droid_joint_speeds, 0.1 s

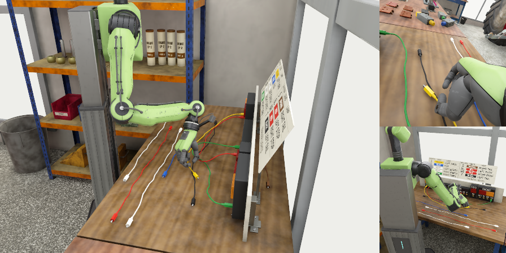R joints -9 35 103 -112 143, 312 -463 36, 20 -19 -96, -73 -68 -2, 5, tips 18 33 106, 18 62 108, 6 43 73, -10 40 66. Torso joints 773. Base. Camera 201 -1469 697, 9 89 -44, 99 -10 0

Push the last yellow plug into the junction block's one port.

[-0.01, -0.01, 0.00, -0.03, 0.07, 0.93, 0.000, 0.000, 0.000, 0.000, 0.000, 0.000, 0.000, 0.000, 0.000, 0.000, 0.000, 0.000, 0.000, 0.000, 0.000, 0.00]
